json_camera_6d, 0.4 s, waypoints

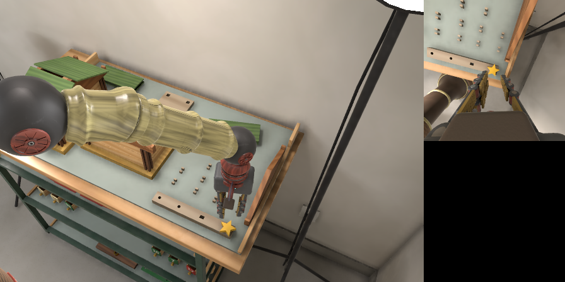R 52 185 987, -1 63 77, 99 12 -9, 32. Base. Camera 1025, 0 -63 -77
{"arm": {"position": [0.052, 0.185, 0.987], "rotation": [0.154, -0.763, 0.628, 0.988, 0.122, -0.093], "gripper": 0.032}, "base": [0.000, 0.000, 0.000]}

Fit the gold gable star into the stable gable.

{"arm": {"position": [0.049, 0.234, 1.045], "rotation": [0.154, -0.763, 0.628, 0.988, 0.122, -0.093], "gripper": 0.062}, "base": [0.000, 0.000, 0.000]}
